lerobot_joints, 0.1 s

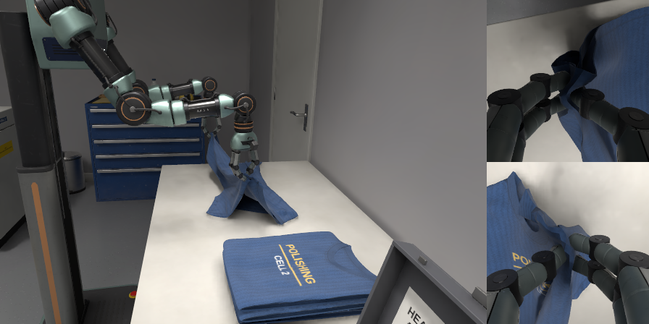R joints 28 7 70 6 -95 162, 574 -290 171, 4 0 -100, -96 -27 -4, 0, tips 0 -8 145, 12 9 146, -12 8 146. L joints 21 7 80 7 -99 162, 541 287 170, 4 0 -100, 96 -29 4, 0, tips 0 8 145, 12 -5 146, -12 -5 146. Torso joints 911. Base. Camera 330 -1331 559, 21 93 -31, 98 -22 2
{"right_j1.pos": 27.6, "right_j2.pos": 6.7, "right_j3.pos": 70.3, "right_j4.pos": 6.1, "right_j5.pos": -95.5, "right_j6.pos": 161.9, "right_grip.pos": 0, "right_thumb_x.pos": 0.0, "right_thumb_y.pos": -8.2, "right_thumb_z.pos": 145.3, "right_index_x.pos": 11.5, "right_index_y.pos": 8.5, "right_index_z.pos": 146.2, "right_middle_x.pos": -11.5, "right_middle_y.pos": 8.0, "right_middle_z.pos": 146.4, "left_j1.pos": 21.3, "left_j2.pos": 7.0, "left_j3.pos": 79.7, "left_j4.pos": 6.7, "left_j5.pos": -98.6, "left_j6.pos": 162.1, "left_grip.pos": 0, "left_thumb_x.pos": 0.0, "left_thumb_y.pos": 8.3, "left_thumb_z.pos": 145.2, "left_index_x.pos": 11.5, "left_index_y.pos": -5.3, "left_index_z.pos": 146.3, "left_middle_x.pos": -11.5, "left_middle_y.pos": -5.1, "left_middle_z.pos": 146.0, "t1.pos": 910.9, "forward.pos": 0.0, "left.pos": 0.0, "turn_left.pos": 0.0}

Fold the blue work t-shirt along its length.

{"right_j1.pos": 27.5, "right_j2.pos": 6.6, "right_j3.pos": 69.0, "right_j4.pos": 6.1, "right_j5.pos": -94.1, "right_j6.pos": 161.8, "right_grip.pos": 0, "right_thumb_x.pos": 0.0, "right_thumb_y.pos": 19.6, "right_thumb_z.pos": 128.4, "right_index_x.pos": 11.5, "right_index_y.pos": -12.2, "right_index_z.pos": 135.4, "right_middle_x.pos": -11.5, "right_middle_y.pos": -13.6, "right_middle_z.pos": 134.9, "left_j1.pos": 21.1, "left_j2.pos": 6.9, "left_j3.pos": 78.6, "left_j4.pos": 6.6, "left_j5.pos": -97.3, "left_j6.pos": 162.0, "left_grip.pos": 0, "left_thumb_x.pos": 0.0, "left_thumb_y.pos": -19.6, "left_thumb_z.pos": 127.6, "left_index_x.pos": 11.5, "left_index_y.pos": 16.3, "left_index_z.pos": 134.9, "left_middle_x.pos": -11.5, "left_middle_y.pos": 15.5, "left_middle_z.pos": 134.7, "t1.pos": 936.5, "forward.pos": 0.0, "left.pos": 0.0, "turn_left.pos": 0.0}
